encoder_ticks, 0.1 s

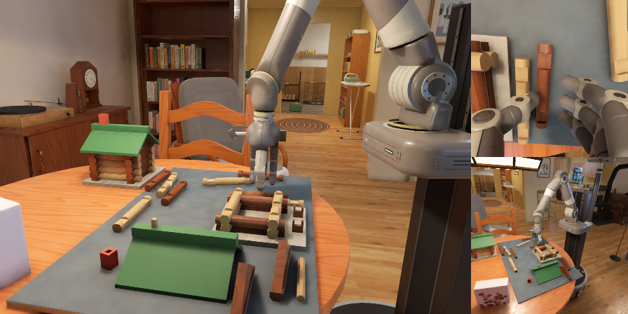R joints 0 26 -19 132 13 29 60, 433 -114 71, 0 0 -100, -22 -97 0, 30, tips 0 -28 176, 30 26 178, 0 25 178, -30 26 178. Torso joints 732. Base. Camera 566 832 404, -6 -96 -27, -100 5 2
2045,2341,1833,3550,2195,2374,2734,30,0,-28,176,30,26,178,0,25,178,-30,26,178,732,0,0,2048

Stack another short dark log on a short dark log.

2050,2348,1838,3549,2202,2367,2732,29,0,-28,176,30,25,178,0,25,178,-30,26,178,732,0,0,2048
